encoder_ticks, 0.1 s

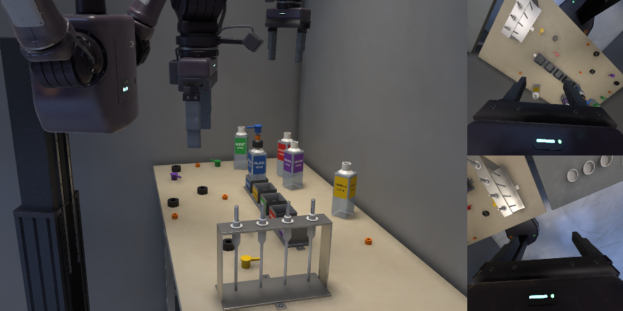R joints 4 136 3 115 -74 44 120, 376 -402 450, 0 0 -100, 0 -100 0, 110. L joints 154 3 -147 81 -50 72 -149, 526 97 528, -4 -4 -100, -78 63 0, 77. Torso joints 820. Base. Camera 489 -1134 634, -7 95 -29, 100 8 1
2098,3592,2079,3352,1207,2549,3418,110,3795,2086,370,2967,1483,2872,357,77,820,0,0,2048

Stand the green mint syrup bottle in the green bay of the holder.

2099,3593,2079,3351,1206,2550,3418,110,3754,2175,394,2973,1351,2795,395,77,819,0,0,2048
